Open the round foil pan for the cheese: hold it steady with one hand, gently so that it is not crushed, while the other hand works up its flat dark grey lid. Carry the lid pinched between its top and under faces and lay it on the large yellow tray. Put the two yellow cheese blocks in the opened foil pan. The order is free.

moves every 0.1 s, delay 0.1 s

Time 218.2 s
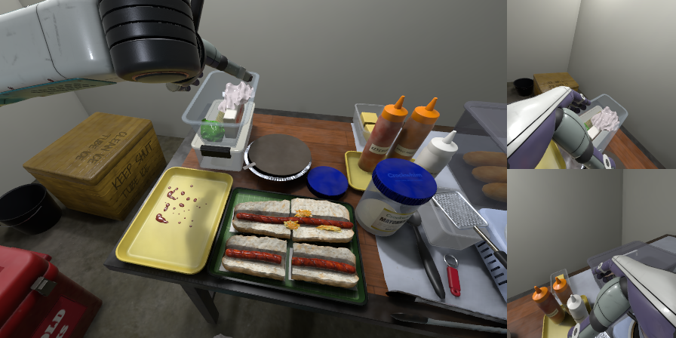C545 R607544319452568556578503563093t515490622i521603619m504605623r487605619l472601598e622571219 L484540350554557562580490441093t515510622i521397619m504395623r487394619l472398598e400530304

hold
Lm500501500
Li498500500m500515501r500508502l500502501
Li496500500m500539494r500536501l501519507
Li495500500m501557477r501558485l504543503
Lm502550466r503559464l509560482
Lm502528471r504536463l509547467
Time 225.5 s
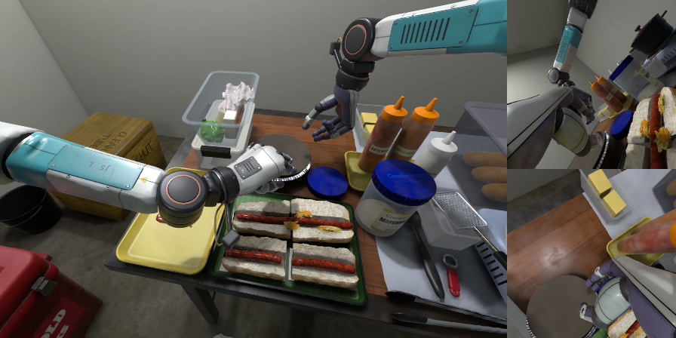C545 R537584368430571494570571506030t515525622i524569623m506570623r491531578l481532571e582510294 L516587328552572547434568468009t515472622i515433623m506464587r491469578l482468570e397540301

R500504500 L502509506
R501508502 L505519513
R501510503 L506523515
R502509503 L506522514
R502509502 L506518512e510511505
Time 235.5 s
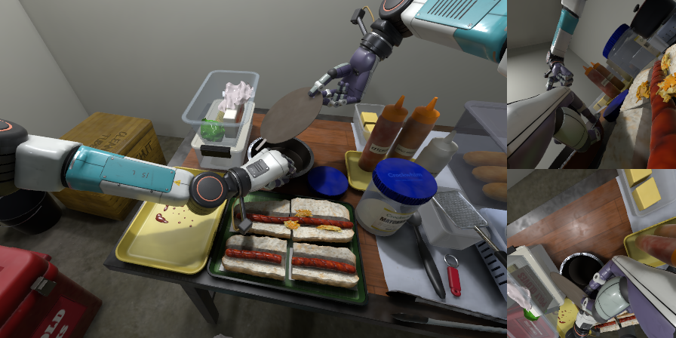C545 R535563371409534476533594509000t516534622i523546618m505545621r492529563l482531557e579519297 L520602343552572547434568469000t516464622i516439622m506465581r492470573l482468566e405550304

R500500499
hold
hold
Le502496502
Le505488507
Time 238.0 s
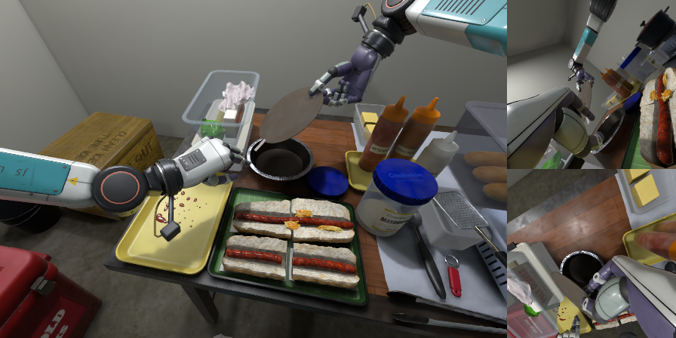C545 R533562365409534476533594508000t515534622i524547619m505544620r492529563l482531557e588516293 L488584331548572549434567466010t515473622i515432623m506464587r492469577l482468570e378529280

R491499458500502500500 L461490498498498501500e473503450
R487500453500503500500 L453491499496498502500
R483501452500503500500 L450492500495498502500
R480502457500502500500 L451495502495497503500
R481503470500501500500e510493489 L463498502496497503500e493518458
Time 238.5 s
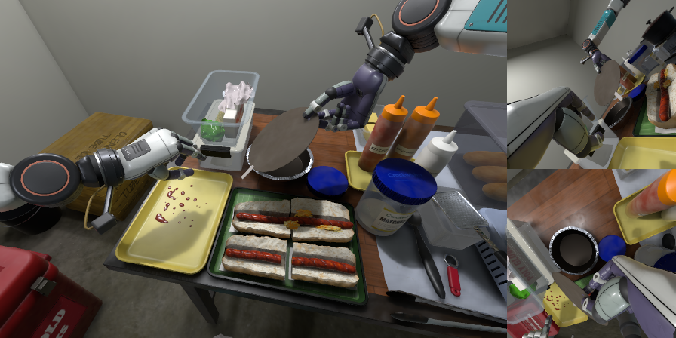C545 R526562343408535481534594507000t515534622i524547619m505544620r492529563l482531557e603512281 L466580331545576547434563460010t515473622i515432623m506464587r491469578l481468570e367532257

R484503483 L476499502
R486503489 L481499502498499501500e500521478
R486503489500501500500 L481499501498499501500e500513481
R486503488 L481498500498499501500e501507486
R479505486 L473498501497498501500e500504482
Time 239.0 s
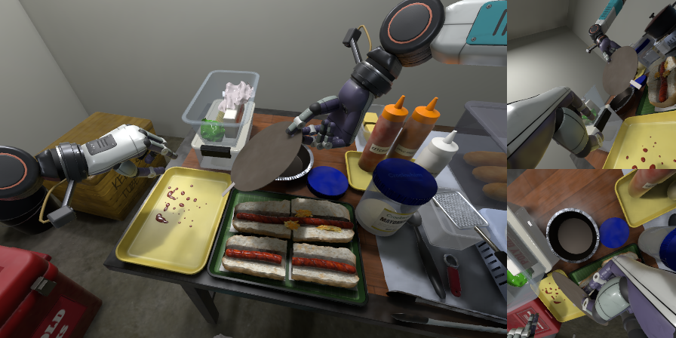C545 R518564334408535483534594507000t515534622i524547619m505544620r492529563l482531557e606509278 L452579331541580544433559455010t515473622i515432623m506464587r491469578l481468570e366541240

R465509485499501500500 L459497503495497502500e500501478
R456511484500501499500 L450496503495497503500e500500476
R453511485500501499500 L448496502495497503500e501502478
R454510486 L449496502494497503500e502505484
R454511487500501500500 L449497503494497503500e502505490
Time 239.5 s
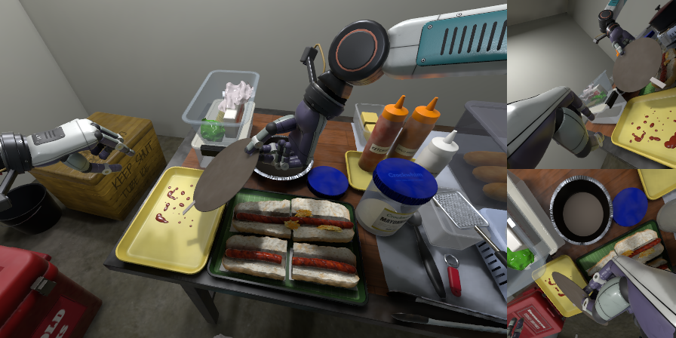C545 R497569326408536484535593506000t515534622i524547619m505544620r492529563l482531557e597507284 L428578332536585539433552447010t515473622i515432623m506464587r491469578l481468570e366543228

R454512487501502499500 L448497503494497503500e501501494
R453512486 L448496503494497503500e500499497
R454511486 L449496502494497503500e499496501
R455512488500501499500 L449497503494497503500e499497503
R464515491500501498500 L449497503494497503500e499496506
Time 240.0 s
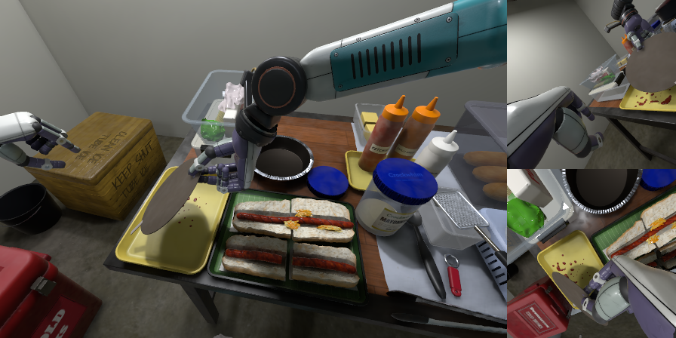C545 R471576319408537486536593506000t515534622i524547619m505544620r492529563l482531557e578504294 L400576333529591531434542438010t515473622i515432623m506464587r491469578l481468570e366543225

R478521493501501497500 L449496503495497503500e498493510
R495524498501501495500 L464497502496498503500e498493509
R509522503501501494500 L485499501
R515520505501500493500
R515519504501500491500
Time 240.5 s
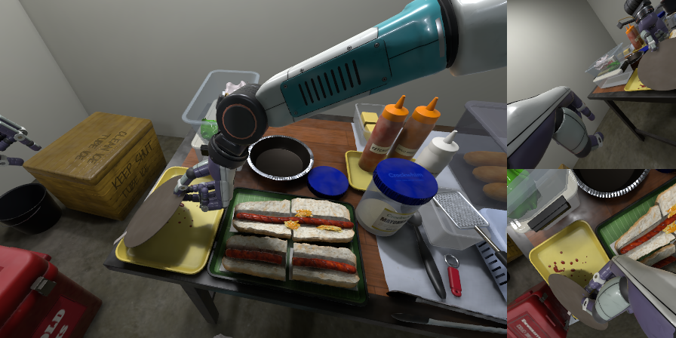C545 R467589318412546487545589507000t515535621i524548619m505544620r492529563l482531557e564504299 L382575334525593525435536433010t515473622i515432623m506464587r491469578l481468570e366541229

R511517503501500490500
R508516503502500489500t499519492i498496499m499490494
R507515502502500488500
R505513501502500487500
R504512501502500486500e476499502
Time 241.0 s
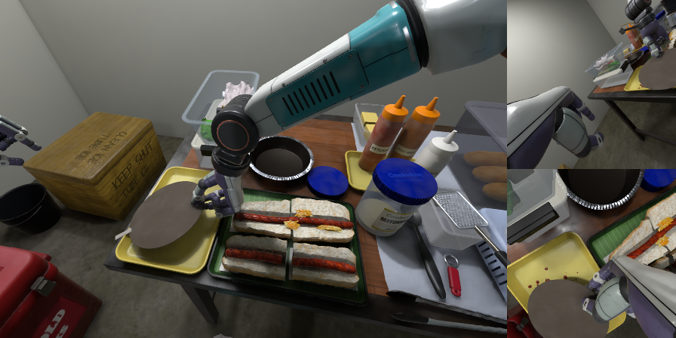C545 R471597320422561489561579509000t515534621i524550620m506546621r492529563l482531557e557502299 L382575334525593525435536433010t515473622i515432623m506464587r491469578l481468570e366541229

R503511501502500486500e480505503
R502508500502500489500t499519492i497491496e484504502
Re493503501
hold
hold
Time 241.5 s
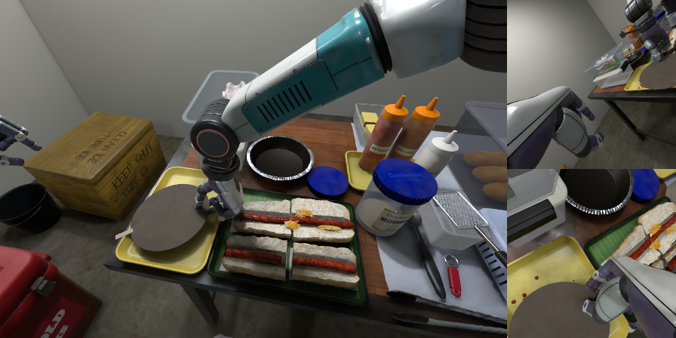C545 R473602320433573491573568510002t514532621i526552620m506547622r492529563l482531557e550503300 L382575334525593525435536433010t515473622i515432623m506464587r491469578l481468570e366541228

R500500500500500497500t501520493
R501500500501500494500t500510497i497496499m499494497e491499500
R502500500502500490500t500500499i499500500m500500499r500500501l500500501e491503501
R502500500502500488500t500499500i500499500m501500500r500500501l500500501e489507502
R501500500502499488500i500499500m501500499r500500499l501500500e488508502
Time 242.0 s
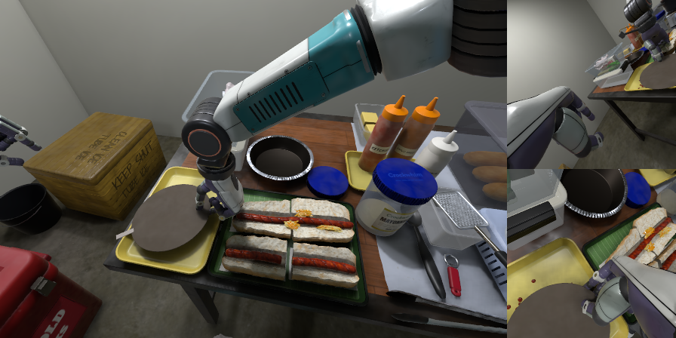C545 R474602320440579492579561511006t514530621i526554621m505549623r492529564l482530557e548504300 L382575334525593525435536433010t515473622i515432623m506464587r491469578l481468570e366541229

R500498501502499487500t500501500i500501500m500500499r500500499l501500499e483505501
R501496501502500487500t500501499m499500499e484506501
R502491500501500491500t501498499i499504501m499504499r500500501l500500502e494505501
R504486501t502496500i499509502m500512499r499501505l501499505e509507502
R506477502501500500500i498511502m500514499r499500506l500501507e519505502
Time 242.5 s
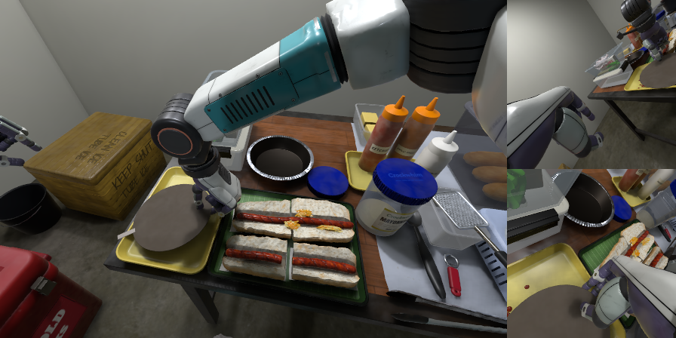C545 R475600321456590493589544513014t514526621i526557622m505554623r492529564l482530557e542508301 L382576334525593525435536433010t515473622i515432623m506464587r491469578l481468570e366541228

R508473502500499502500t501499501i498506501m501509500r499502510l501500506e526506501
R511465503499498505500t500502500m501502500l500502508e534502499
R514458504499497508500t500503500i499499500r500502506l500502505
R515455505499496509500t500503500l500502504
R514458504498496508500t500503500r500500502
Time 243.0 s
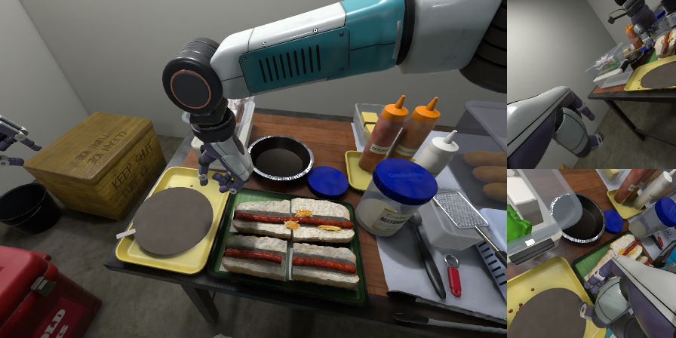C545 R481581323449585491584552515023t515526622i524565623m507565622r491531576l482532568e557509301 L382575334525593525435536433010t515473622i515432623m506464587r491469578l481468570e366541228

R508474503499497505500t500503500r500500501l500500502
R502491501t500503500
Rt500503500l500500502
hold
hold
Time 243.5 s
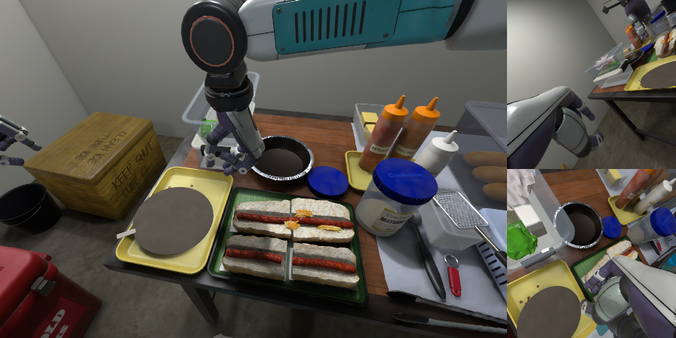C545 R483572324444582488580557518018t515531622i524564623m507564622r491531578l482532570e565505299 L382575334525593525435536433010t515473622i515432623m506464587r491469578l481468570e366541229

Rt500496501i500506500m499497499
Rt499483503i498519501m499487492
Rt499470502i496530498m499479482
Rt500469499i493531495m500479475
Rt501475497m501486477
Ri496510497m501493486
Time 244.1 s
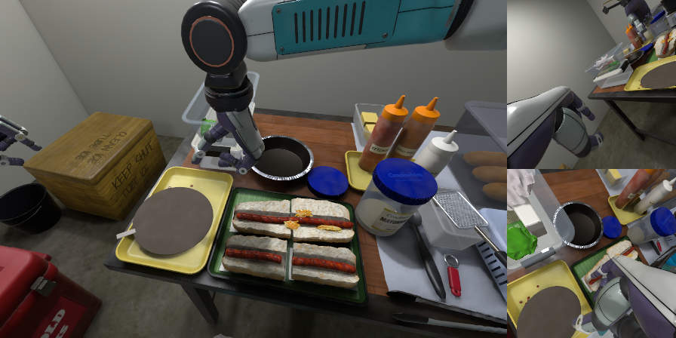C545 R483572324444582488580557518058t515496623i517600620m506539597r491531578l482532570e565505299 L382575334525593525435536433010t515473622i515432623m506464587r491469578l481468570e366541229

Rt500494499
Rm500499495
R504499501t500502500i500498501
R520496512500498499500t500506500i500495502m500500497
R537493523500495498500t500509500i500492502
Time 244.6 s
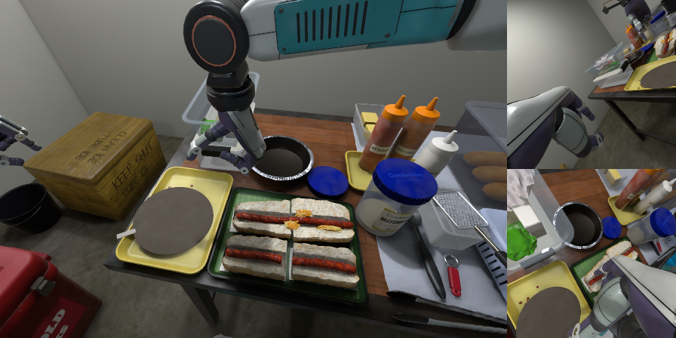C545 R487572326445582488580557519061t515493622i516601619m506537588r491531578l482532570e568505298 L382576334525593526435536433010t515473622i515432623m506464587r491469578l481468570e366541229

R546492528501494497500t500510500i500491502
R546492529501494497500t499511500i499491502e524498491
R545491528501494497500t499510500i499495501e521497491
R545492528501494497500t500503500i500495501e518498492
R546492528501494496500t500501500i500498501
